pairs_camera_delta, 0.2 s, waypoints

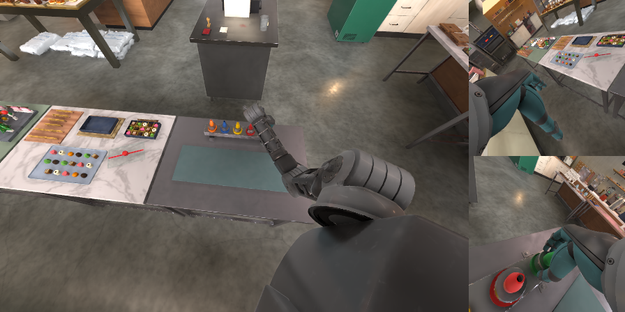R 174 -160 922, 0 46 89, 88 -42 22, 46, tips 14 15 124, 24 77 125, 5 76 125, -11 43 56. L -487 285 280, 0 47 88, 86 44 -24, 96, tips 15 12 123, 21 -106 124, 4 -106 125, -13 -107 122. Base. Head -60 62. Camera 819, 0 -47 -88

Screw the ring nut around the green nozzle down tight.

R: position x=+1 y=+1 z=+0 rotation rx=-0.5 ry=-12.1 rz=-23.6 grip=+2 thumb thumb_x=+0 thumb_y=-1 thumb_z=+0 index index_x=+0 index_y=+1 index_z=+0 middle middle_x=+0 middle_y=+1 middle_z=+0 ring ring_x=+0 ring_y=-1 ring_z=+3 | L: position x=+1 y=+1 z=+0 rotation rx=-0.1 ry=+0.0 rz=+0.0 | base forward=+0 left=+0 turn_left=+0.0 | head pan=+0.1 tilt=+0.0
